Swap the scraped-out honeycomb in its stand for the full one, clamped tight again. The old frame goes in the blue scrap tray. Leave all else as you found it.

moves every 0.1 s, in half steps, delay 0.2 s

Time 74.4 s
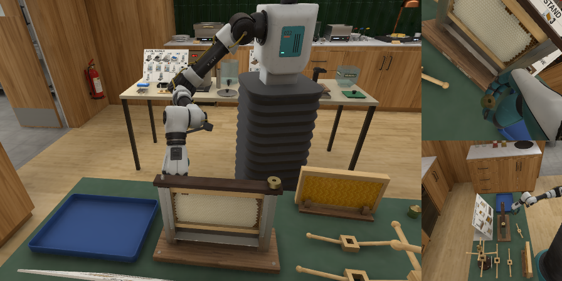C531 R475631394500600500502500400022t515529624i524567626m506565625r490543556l478542551e468581498

R495554509502512501500
R499540502
R502522501
R503504499499500502500
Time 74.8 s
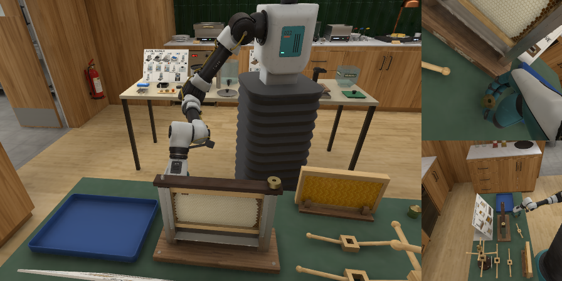C531 R473646397500600501488501401022t515529624i524567626m506565625r490543556l478542551e477590501

hold
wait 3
R501498498
hold
hold
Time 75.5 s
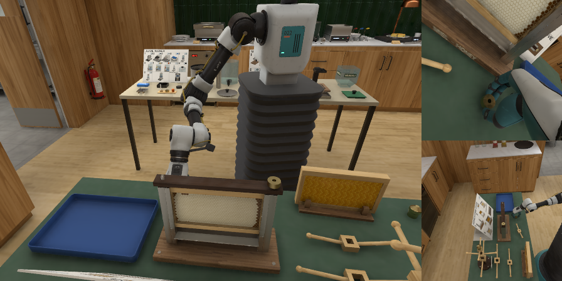C531 R473648397500600500488500401022t515529624i524567626m506565625r490543556l478542551e480591501

hold
Rt501505499i499496499m500498499
Rt500499500i500501500m500501500
Rt500498500i500503500m500503500
